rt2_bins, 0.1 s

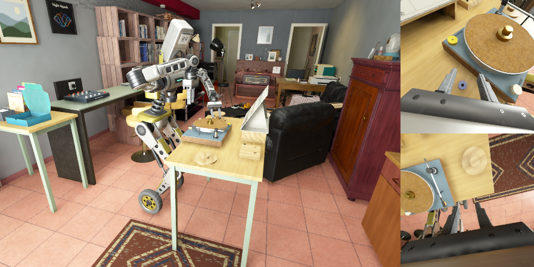R 330 -271 304, -2 1 -100, 8 -100 -1, 36. L 319 212 80, 43 -58 -69, -81 -58 -1, 48. Base. Camera 837 -1321 581, -36 85 -37, 92 40 2

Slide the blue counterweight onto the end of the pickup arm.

0 128 128 128 128 128 128 171 126 130 123 128 128 128 142 128 128 128
